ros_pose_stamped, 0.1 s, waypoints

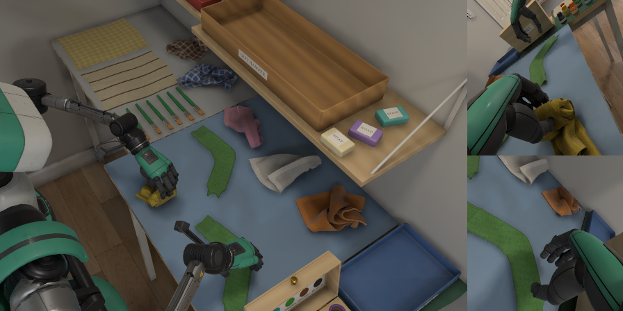R 463 -326 83, 0 0 -100, 99 11 0, 42, tips 15 18 124, 21 75 125, 4 76 125, -13 76 122, -27 78 109. L 433 8 47, 5 -23 -97, -19 95 -24, 14, tips 16 -34 123, 21 -63 125, 4 -64 125, -12 -60 122, -27 -62 109. Base. Camera 144 -751 1092, 39 54 -75, 82 -58 1
right_pose: {position: {x: 0.4627, y: -0.3256, z: 0.0833}, orientation: {x: 0.667, y: 0.745, z: -0.001, w: 0.001}}
right_gripper: {position: 0.0425}
right_thumb: {thumb_x: 0.0151, thumb_y: 0.0178, thumb_z: 0.1244}
right_index: {index_x: 0.0211, index_y: 0.0751, index_z: 0.1252}
right_middle: {middle_x: 0.0041, middle_y: 0.0756, middle_z: 0.1250}
right_ring: {ring_x: -0.0128, ring_y: 0.0758, ring_z: 0.1218}
right_little: {little_x: -0.0275, little_y: 0.0778, little_z: 0.1092}
left_pose: {position: {x: 0.4327, y: 0.0076, z: 0.0466}, orientation: {x: -0.095, y: 0.988, z: -0.120, w: 0.014}}
left_gripper: {position: 0.0141}
left_thumb: {thumb_x: 0.0155, thumb_y: -0.0344, thumb_z: 0.1229}
left_index: {index_x: 0.0213, index_y: -0.0631, index_z: 0.1245}
left_middle: {middle_x: 0.0038, middle_y: -0.0640, middle_z: 0.1248}
left_ring: {ring_x: -0.0123, ring_y: -0.0598, ring_z: 0.1220}
left_little: {little_x: -0.0274, little_y: -0.0620, little_z: 0.1090}
base: {forward: 0.0000, left: 0.0000, turn_left: 0.000}

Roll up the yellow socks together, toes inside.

right_pose: {position: {x: 0.4625, y: -0.3254, z: 0.0840}, orientation: {x: 0.672, y: 0.741, z: 0.000, w: 0.002}}
right_thumb: {thumb_x: 0.0154, thumb_y: 0.0184, thumb_z: 0.1244}
right_index: {index_x: 0.0211, index_y: 0.0758, index_z: 0.1252}
right_middle: {middle_x: 0.0041, middle_y: 0.0755, middle_z: 0.1250}
right_ring: {ring_x: -0.0129, ring_y: 0.0756, ring_z: 0.1218}
right_little: {little_x: -0.0276, little_y: 0.0785, little_z: 0.1092}
left_pose: {position: {x: 0.4320, y: 0.0102, z: 0.0465}, orientation: {x: -0.103, y: 0.977, z: -0.186, w: 0.021}}
left_gripper: {position: 0.0105}
left_thumb: {thumb_x: 0.0157, thumb_y: -0.0358, thumb_z: 0.1229}
left_index: {index_x: 0.0212, index_y: -0.0627, index_z: 0.1248}
left_middle: {middle_x: 0.0038, middle_y: -0.0637, middle_z: 0.1245}
left_ring: {ring_x: -0.0123, ring_y: -0.0602, ring_z: 0.1220}
left_little: {little_x: -0.0273, little_y: -0.0629, little_z: 0.1091}
base: {forward: 0.0002, left: -0.0004, turn_left: 0.000}
